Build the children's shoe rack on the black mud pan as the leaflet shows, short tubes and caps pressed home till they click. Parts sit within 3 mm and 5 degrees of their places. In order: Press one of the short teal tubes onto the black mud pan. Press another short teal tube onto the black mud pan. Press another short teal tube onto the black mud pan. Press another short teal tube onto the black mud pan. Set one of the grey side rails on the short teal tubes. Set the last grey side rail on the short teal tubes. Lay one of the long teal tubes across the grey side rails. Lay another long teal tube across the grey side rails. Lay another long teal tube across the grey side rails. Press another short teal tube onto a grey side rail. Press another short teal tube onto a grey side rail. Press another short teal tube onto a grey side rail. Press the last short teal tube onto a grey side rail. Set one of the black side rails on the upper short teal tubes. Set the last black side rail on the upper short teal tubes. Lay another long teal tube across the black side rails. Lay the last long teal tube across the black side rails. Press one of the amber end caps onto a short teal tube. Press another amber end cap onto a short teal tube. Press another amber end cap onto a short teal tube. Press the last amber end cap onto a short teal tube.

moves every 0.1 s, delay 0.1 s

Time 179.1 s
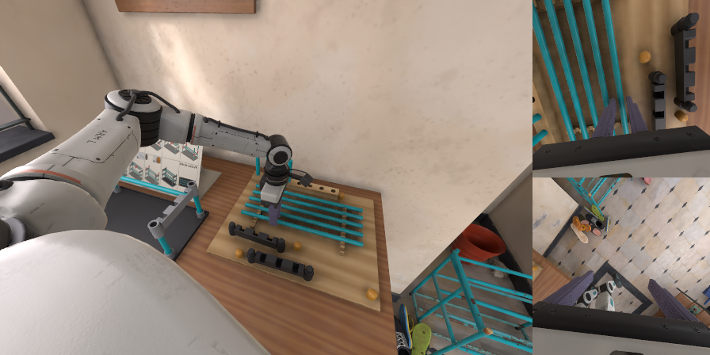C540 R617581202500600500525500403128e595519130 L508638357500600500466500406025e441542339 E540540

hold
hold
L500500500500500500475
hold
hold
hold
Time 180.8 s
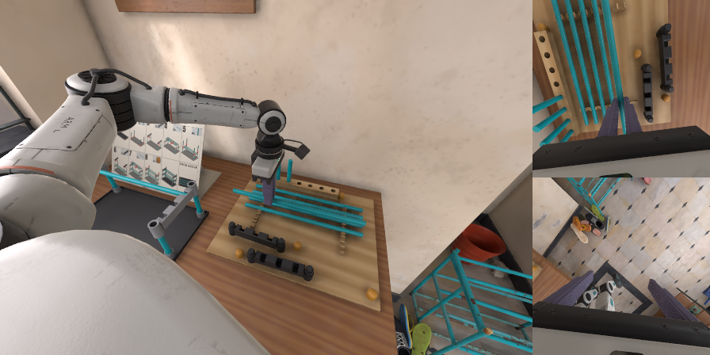C540 R617581202500600500525500403128e595519130 L502614359501600502466502406013e432533337 E540540

L459471511501499500500
L455478513502499500500
L452486514502500500500
L450490514502500500500
L449494514502500500500
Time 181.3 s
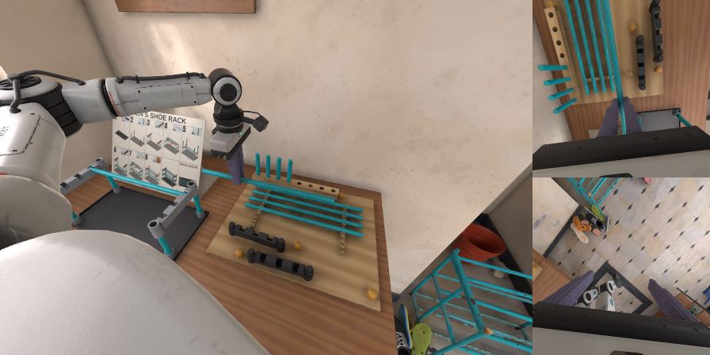C540 R617581202500600500525500403128e595519130 L478601366502600505466506406013e412533329 E540540

L449495512502500499500
L448495510502500499500
L448496509502500500500
L448496507502500500500
L448496505502499500500
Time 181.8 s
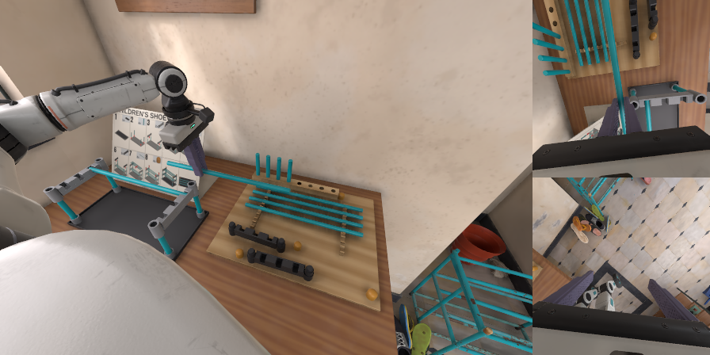C540 R617581202500600500525500403128e595519130 L450599372504599509466510406013e394539315 E540540

L447495504503499500500e482515474
L447495503502500500500e485517476
L448496501502500499500
L448497499502500500500
L447496498502500500500
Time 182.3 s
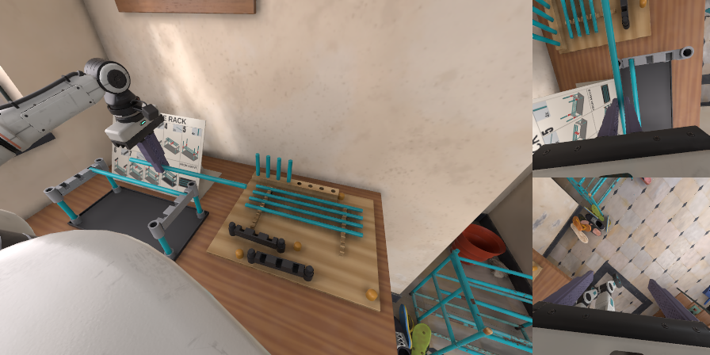C540 R617581202500600500525500403128e595519130 L420596373506599513467515407013e384548301 E540540

L447495498502499500500
L447496497502499500500
L448497496502500500500e495508484
L450501495502500500500e496508486
L454506496502500500500e497506489
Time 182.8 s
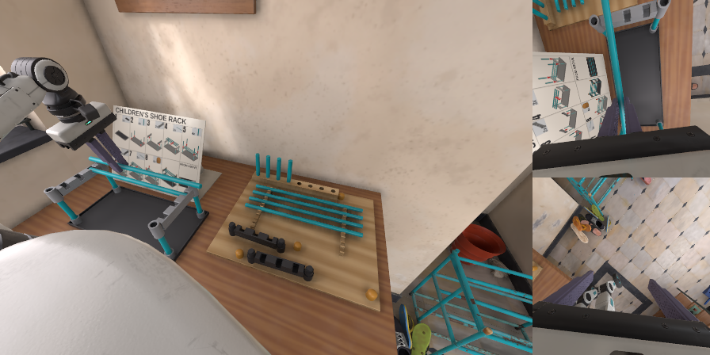C540 R617581202500600500525500403128e595519130 L391595372507598517467519408013e380552290 E540540

L462513497502499500500
L471519498
L483521499501500500500
L493518499
L499511500
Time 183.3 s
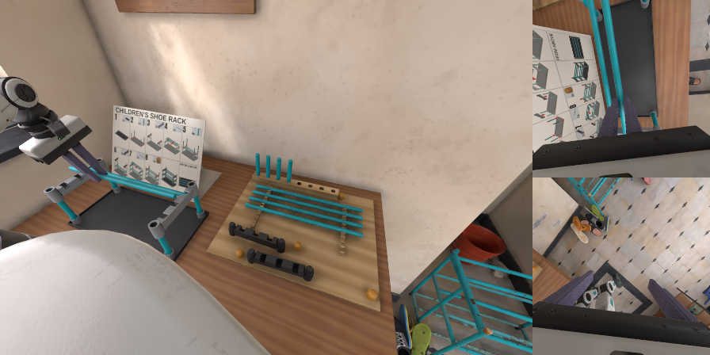C540 R617581202500600500525500403128e595519130 L375603371507598519467521408013e378555285 E540540

hold
hold
L500499500
L500500500
L500505500
L500509500
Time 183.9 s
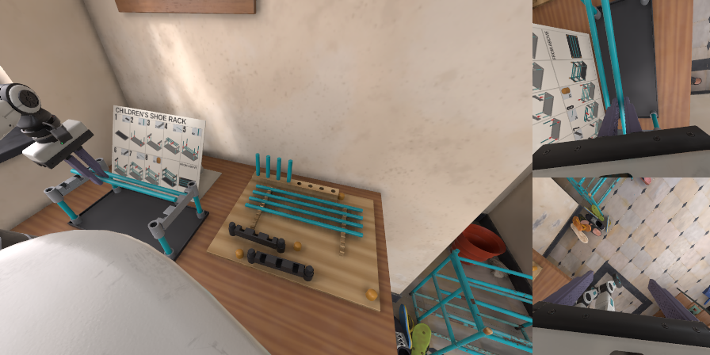C540 R617581202500600500525500403128e595519130 L375606371507598520467521408013e378555284 E540540

L499511500
L500511500
L500510500
L500509500
L500505500
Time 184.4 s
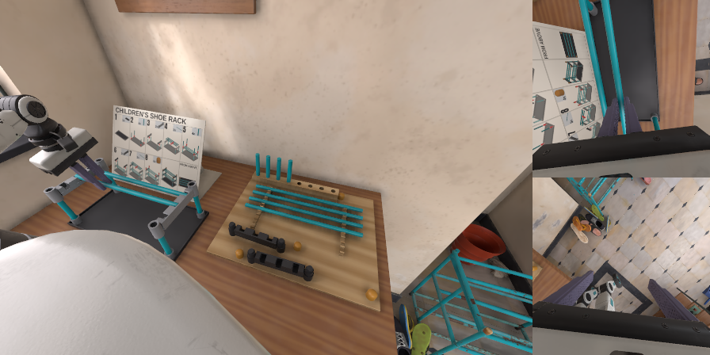C540 R617581202500600500525500403128e595519130 L375611371507598520467521408013e378556284 E540540

hold
hold
L500502500500500500512
hold
hold
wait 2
